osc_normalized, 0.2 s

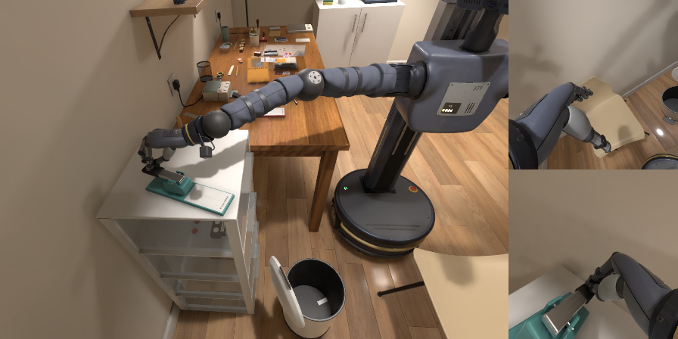R 442 -965 962, 17 -58 -80, 15 -79 60, 0, tips 13 46 122, 21 48 125, 4 50 125, -13 47 122, -27 76 109. L 436 -59 1112, 0 0 -100, -100 0 0, 96, tips 15 12 123, 21 -106 124, 4 -106 125, -13 -107 122, -28 -104 102. Camera 900 -622 1416, -70 -8 -71, -6 100 -5

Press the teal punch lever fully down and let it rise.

[0.009, 0.023, 0.097, 0.000, 0.000, 0.000, 1.00, 0.000, 0.000, 0.000, 0.000, 0.000, 0.000, 0.000, 0.000, 0.000, 0.000, 0.000, 0.000, 0.000, 0.000, 0.000, 0.000, 0.000, 0.000, 0.000, 0.000, 0.000, -1.00, 0.000, 0.000, 0.000, 0.000, 0.000, 0.000, 0.000, 0.000, 0.000, 0.000, 0.000, 0.000, 0.000, 0.000, 0.000]
